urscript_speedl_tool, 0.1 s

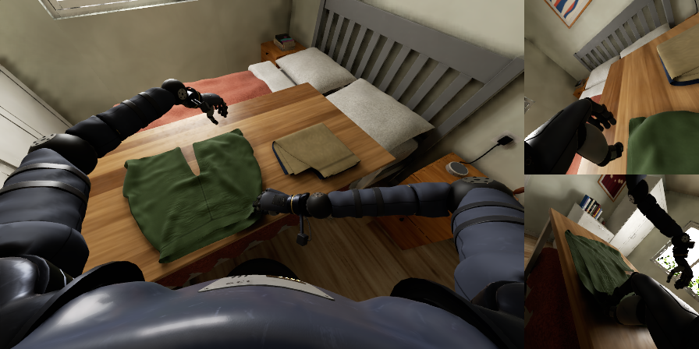R -7 600 228, -37 92 12, -88 -39 27, 0, tips 16 41 126, 22 52 126, 8 52 126, -12 47 121, -28 49 109. L -178 493 599, 9 99 12, -59 15 -79, 33, tips 15 -23 124, 21 -71 125, 4 -71 125, -13 -72 122, -28 -74 109. Base. Head 3 57. Camera 626, 0 84 54, 100 0 0

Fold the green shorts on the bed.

speedl(in_tool([0.013, 0.043, 0.019, 0.01, 0.05, -0.14]), a=5) # right
rq_move(255) # right
set_thumb([0.000, 0.000, 0.000]) # right
set_index([0.000, 0.000, 0.000]) # right
set_middle([0.000, 0.000, 0.000]) # right
set_ring([0.000, 0.000, 0.000]) # right
set_little([0.000, 0.000, 0.000]) # right
speedl(in_tool([-0.007, 0.009, 0.000, 0.00, 0.00, 0.00]), a=5) # left
rq_move(166) # left
set_thumb([0.000, 0.000, 0.000]) # left
set_index([0.000, 0.000, 0.000]) # left
set_middle([0.000, 0.000, 0.000]) # left
set_ring([0.000, 0.000, 0.000]) # left
set_little([0.000, 0.000, 0.000]) # left
set_base([0.000, 0.000, -0.13])
set_head([0.00, 0.00])
